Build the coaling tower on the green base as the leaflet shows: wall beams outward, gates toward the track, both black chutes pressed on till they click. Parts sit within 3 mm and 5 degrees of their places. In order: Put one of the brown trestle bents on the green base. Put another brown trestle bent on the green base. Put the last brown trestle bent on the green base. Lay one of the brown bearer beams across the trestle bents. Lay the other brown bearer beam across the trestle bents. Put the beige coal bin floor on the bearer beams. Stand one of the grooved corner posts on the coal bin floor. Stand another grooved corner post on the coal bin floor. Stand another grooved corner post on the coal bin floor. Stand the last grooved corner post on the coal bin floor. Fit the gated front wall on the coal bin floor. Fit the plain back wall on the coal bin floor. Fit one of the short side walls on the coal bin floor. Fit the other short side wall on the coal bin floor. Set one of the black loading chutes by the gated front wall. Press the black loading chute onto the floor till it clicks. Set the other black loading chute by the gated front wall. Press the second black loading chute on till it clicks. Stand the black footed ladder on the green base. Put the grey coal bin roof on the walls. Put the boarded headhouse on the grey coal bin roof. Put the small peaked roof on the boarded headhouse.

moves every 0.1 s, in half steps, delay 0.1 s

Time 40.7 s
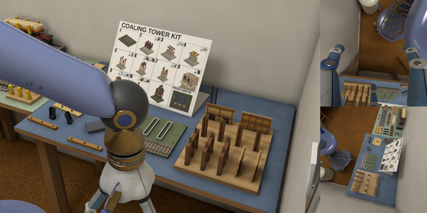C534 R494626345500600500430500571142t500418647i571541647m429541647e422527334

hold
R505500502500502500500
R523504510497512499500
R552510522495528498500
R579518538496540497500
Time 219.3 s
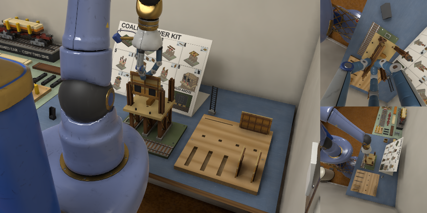C534 R496623478494600496540506591005t500485647i507505646m494505646e477510421

R500534500i494495496m507495495
R500528500
R500522500
R500514500
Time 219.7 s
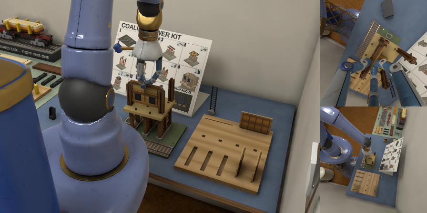C534 R496631478494600496540506591005t500485647i507505646m494505646e478512426

R499508498
R501508497
R500506500
R500504500
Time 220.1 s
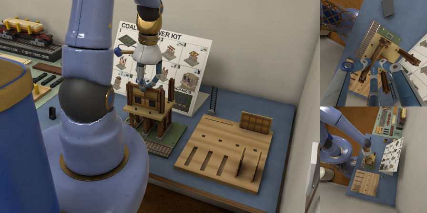C534 R496633478494600496540506591004t500485647i507505646m494505646e479513428

R500500500
hold
hold
hold
R500500500t500504498i497498498m503497498
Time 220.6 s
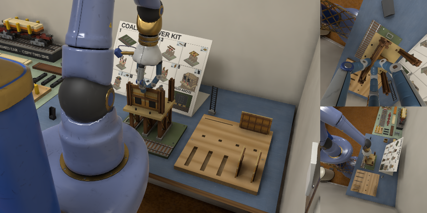C534 R496634478494600496540506591006t500484647i507505646m494505646e479513428

Rt500499500i499500500m501500500
Ri501500500m499500500
Rt500499500i502501500m499501500
Rt500498500i502501500m498501500
Rt500497500i503501500m497501500
Rt500493499i509504500m490505500
Rt500495499
Rt500499500
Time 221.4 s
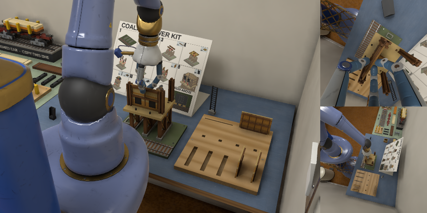C534 R496634478494600496540506591014t500480647i511507646m490507646e479513428

Rm496501500
R500490500
R503472501i501501501
R517456502500490500500
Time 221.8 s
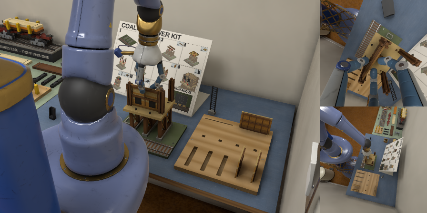C534 R496633478494600496540506591025t500479647i517510646m483510646e479512427

R543444505502474499500
R570456509503458501500
R592480508503444501500
R604502509504436500500
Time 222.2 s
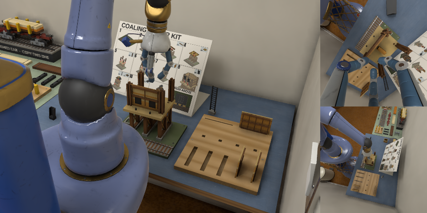C534 R505623479495600496523505597026t500479647i518511647m482510646e480511423

R606514508504434500500
R607522507504434498500
R607528507505434497500
R605532506505434497500
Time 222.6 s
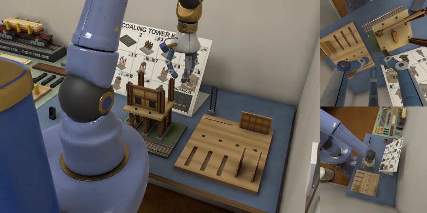C534 R529625480496600496474502596026t500479647i518511647m482510646e492516428

R605534506504434498500
R605540506504432498500t500496500i504502500m496502501
R606544508505432497500
R605546506505434497500
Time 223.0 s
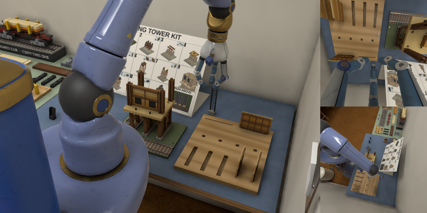C534 R552633481497600497430500571027t500478647i519511647m482510646e508525433

R607548505504434498500m498501500
R605552506503434496500
R603556507504436495500
R591552506504444495500
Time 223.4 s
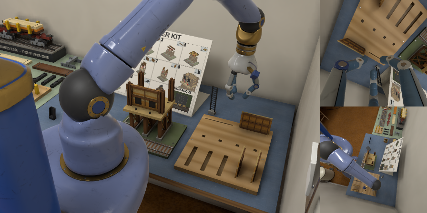C534 R575643482498600498404499528034t500475647i522513647m479512647e525540434

R573544505503456496500
R549534504503468496500
R529522503504482498500
R514510502502492499500
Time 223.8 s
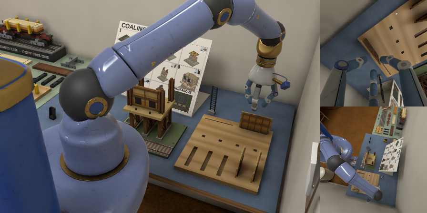C534 R591653482500600499400499493034t500475647i522513647m478512647e535556434

R505504502501496497500
hold
hold
hold
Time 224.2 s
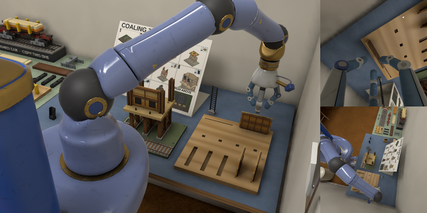C534 R593655482500600500401500489034t500475647i522513647m478512647e536558434

hold
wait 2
R497514499
R496528497501502502500
R496534497
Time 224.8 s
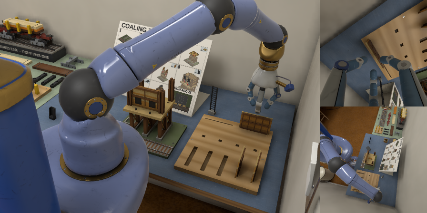C534 R593656482501600500401501489034t500475647i522513647m478512647e536559434

R499534498
R499526498
R500516500
hold
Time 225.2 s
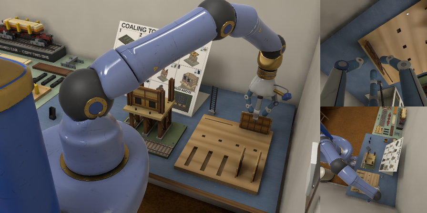C534 R593663482500600500401500490034t500475647i522513647m478512647e538562435

hold
Rt500504500i497498500m503499500
Rt500506500i495497500m505497500
Rt500506500
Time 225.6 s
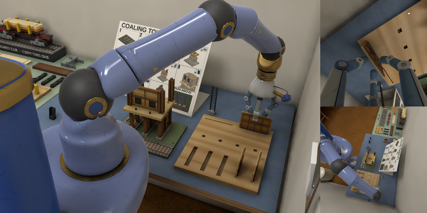C534 R593664482500600500401500490033t500476647i522513647m479512647e538563435

Rt500506500i495497500m505497500
Rt500506500i495497500m505497500
Rt500506500i495497500m505497500
Rt500506500i495497500m505497500
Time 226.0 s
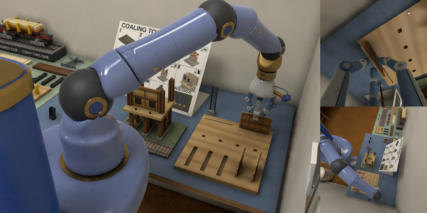C534 R593664482500600500401500490019t500484647i516509647m484509647e538563435

Rt500506500i495497500m505497500
Rt500506499i499499499m505497499
Rt500507499m506497499
Rt500504499i496497498m502499499
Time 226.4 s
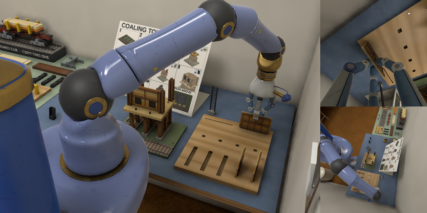C534 R593663482500600500401500490010t500489648i513508648m489506647e538563435

Rt500505497i491494496m505498497
R499498498t500505497i490494496m505497497
R499486498
R500474500
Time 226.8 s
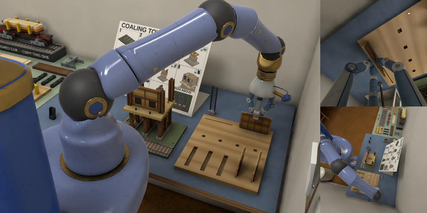C534 R593663482500600500401500490006t500491647i513508648m492503646e538563435

R500470500t500505497i490494495m505498497
R500480500
R500490500t500505497i490493495
Rm506499497
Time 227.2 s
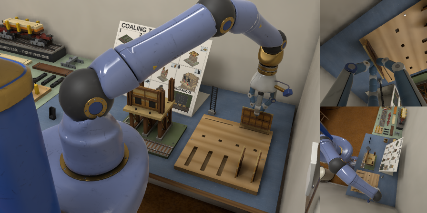C534 R593658482500600500401500490005t500492646i513508648m493503645e537560434

hold
Rt500506497
Ri489493494
Ri489492494m506498497
R498496501500502500500
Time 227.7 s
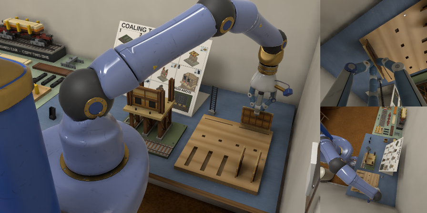C534 R593658482500600500401500490005t500492646i513508648m493503645e537560434

R491486505500508500500m507498497
R481474512500518500500
R467456524500534500500
R454440529500548500500
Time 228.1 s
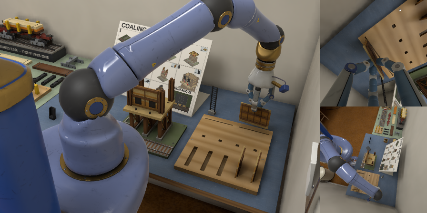C534 R590654484500600500400500500005t500492646i513508648m493503645e535557435

R446432530499556498500e448442521
R442430531500560500500e443444521
R439434530500562500500
R440438527500564500500
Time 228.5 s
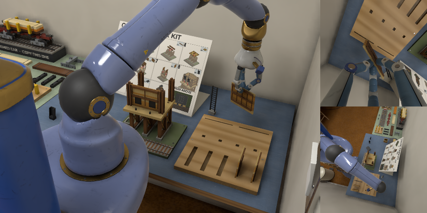C534 R578640491502600501410501543005t500492646i513508648m493502645e525545439

R438442523502564499500
R437444522502562499500
R438448519500562500500
R437452517501564502500
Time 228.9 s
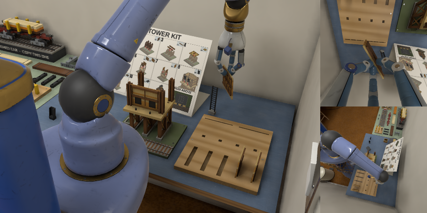C534 R565627497504600501440501580005t500492646i513508648m493502645e512534440

R436456515503564501500
R436460511502562499500
R437462508503562501500
R437466508503562501500
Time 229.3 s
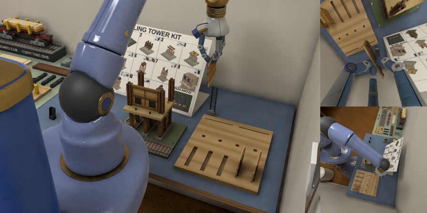C534 R551618500505600501484500599005t500492646i513508648m493502645e500526440

R436468507503562501500
R437472504503562501500
R436476499503564501500
R436478498504564500500
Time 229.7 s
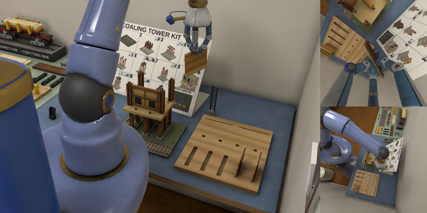C534 R537611501506600502531496595005t500492646i513508648m493502645e490521438

R433482497504562500500
R434486494503562501500
R435490491503562501500
R433494488504564500500
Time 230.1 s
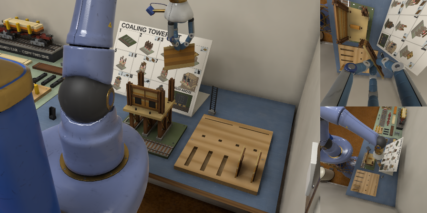C534 R522607501508600502572493569005t500492646i513508648m493502645e480516434

R434498485504562500500
R437502483504558500500i489491493m507499496
R451506485503546501500
R461508486503534501500
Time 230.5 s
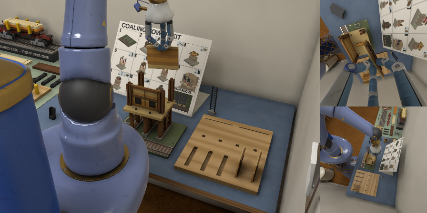C534 R508607498510600502594490531004t500492646i513508648m493502645e473512428

R476506492503522501500
R487504493501512502500
R495502496
hold
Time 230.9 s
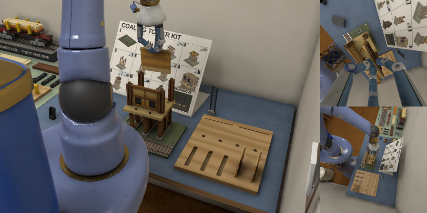C534 R503609496509600502598490517004t500492646i513507648m493503645e470511426

hold
R500500500
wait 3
R500502500
R502506499502502499500
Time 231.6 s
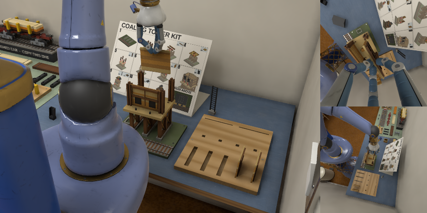C534 R503609496509600502598491517004t500492646i513507648m493503645e470511426

R502510499
R501510497502502499500
R501510497503502501500
R500506500
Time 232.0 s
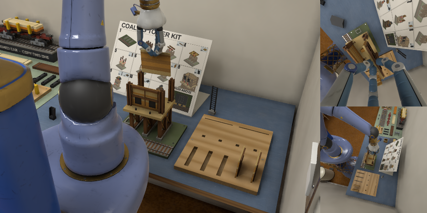C534 R503611496510599503598490515004t500492646i513507648m493503645e470511426

R500506500
R500506500
R498504501
R498502501
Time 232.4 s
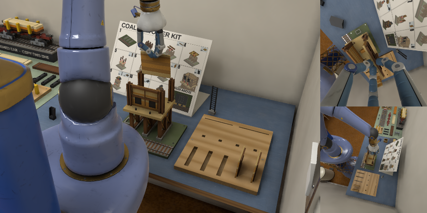C534 R503613496509599504598490515004t500492646i513507648m493503645e470512426

R498502501
R498504501
R500506500
R500506500
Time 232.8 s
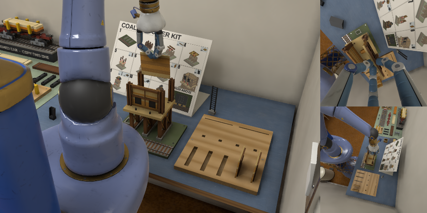C534 R503614496509599504598490515004t500492646i513507648m493503645e470512427

R502504499
hold
hold
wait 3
R502506499501500502500i488492493m506499497
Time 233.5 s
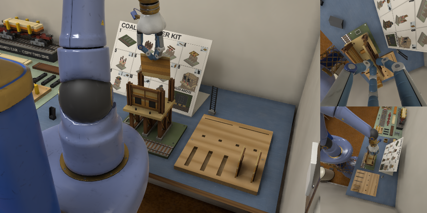C534 R503614496509599504598490515004t500492646i513507648m493503645e470512427

R504514498502500504500
R505516497503500505500
R503518496503500505500
R503522496
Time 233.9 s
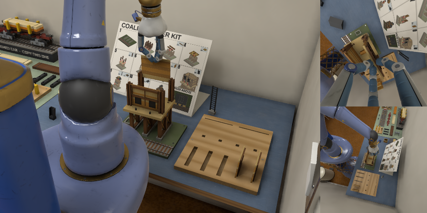C534 R504617496507600505599492515004t500492646i513508648m493503645e471512428

R502526499503500501500
R500532500
R500534500
R500536500
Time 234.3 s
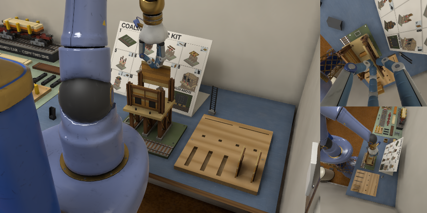C534 R504623495505600507599494515004t500492646i513508648m493503645e472513431

R500534500
R502530499
R502524499500500500500
R500514500
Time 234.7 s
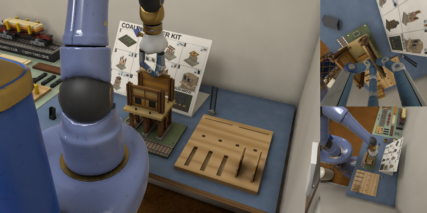C534 R504631495505600507599494515004t500492646i513508648m493503645e473516435

R500508500
R500508500
R500506500
R500502500
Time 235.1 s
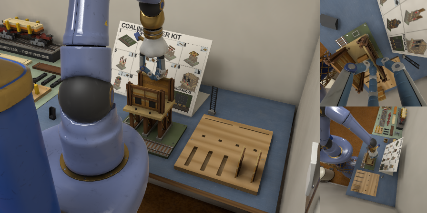C534 R504633495505600506599494515004t500492646i513508648m493503645e473517437

hold
hold
R500500500
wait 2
Rt500503499i494495497m503500499
Rt500499500i499500500m501500500
Ri501500500m499501500
Rt500498500i501501500m498501500
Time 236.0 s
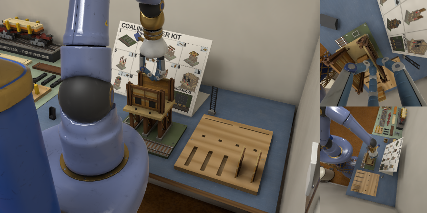C534 R504634495505600507599494515006t500491647i514508648m492503645e473517437

Rt500498500i501501499
Rt500497500i502501499m497502500
Rt500490500i507503499m492505501
Ri506503499m492506501
Ri503501499
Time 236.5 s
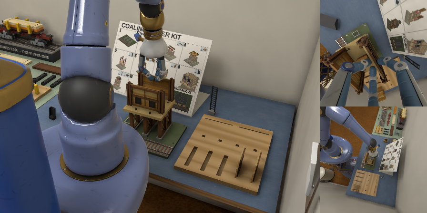C534 R504634495505600507599494515018t500484647i518510647m487506646e473517437

Rt500497500i499500500m496503501
hold
Ri499499500m499501500
R499490498
R499474498m500501500
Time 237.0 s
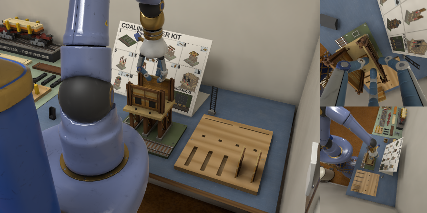C534 R504634495505600507599494515026t500479647i518511647m482510647e473517437

R505458488500504500500
R517444473499512503500
R540458452499528503500
R567494429500546504500
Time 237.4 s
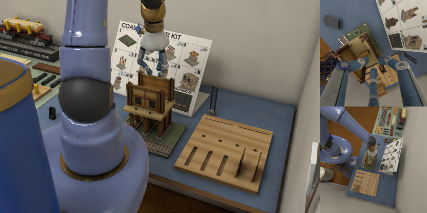C534 R506625492505600507599494511026t500479647i518510647m482510646e473513430

R581522417498558505500
R585536417498560505500
R586542419498562505500
R587546421497562504500
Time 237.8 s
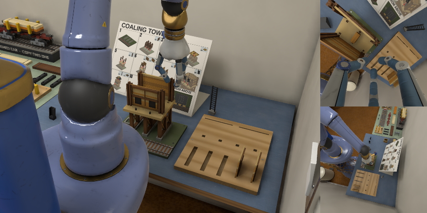C534 R521628475503600505596498471026t500479647i518510647m482511646e478512426

R585548422499560503500t500496500i503502500m496502500
R584548422499560503500
R588548422498562501500
R587550425496560502500e562540533
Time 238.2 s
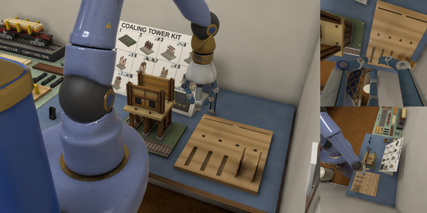C534 R540638457502600503572501431031t500476647i520512647m480512646e488516431

R585548426497560504500e568544530
R583546430498558501500
R574540439497550499500
R557532454500540500500
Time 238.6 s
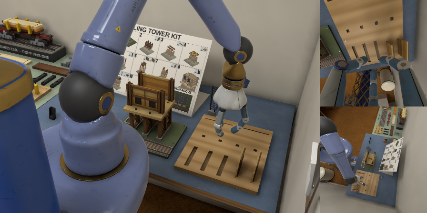C534 R559649440500600501533501406034t500475647i521512647m478513646e504526437

R538522469500528500500
R522514482499514498500
R511506492499506498500
hold
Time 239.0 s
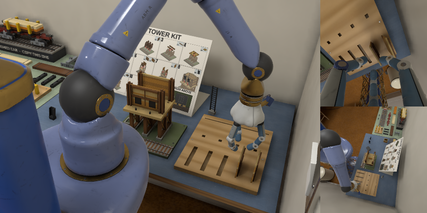C534 R568655433499600500512500401034t500475647i521512647m478513646e512532438

hold
hold
hold
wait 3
R500498500500494500500
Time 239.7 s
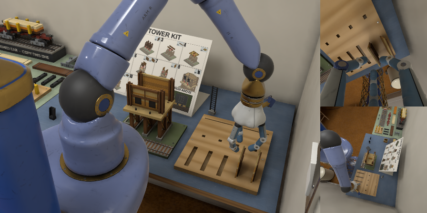C534 R568655432500600500511500401034t500475647i521512647m478513646e513532438

R500498500500484500500
R502498499500470500500
R502498499500456500500
R504498498500448500500
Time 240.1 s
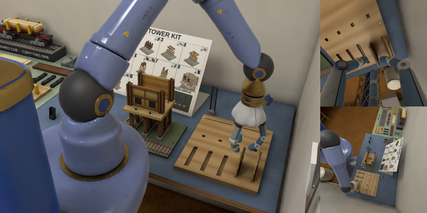C534 R568655432500600500523500403034t500475647i521512647m478513646e513532437

R504498498501444502500
R504498498503440501500
R504498498502440499500
R502498499500444500500
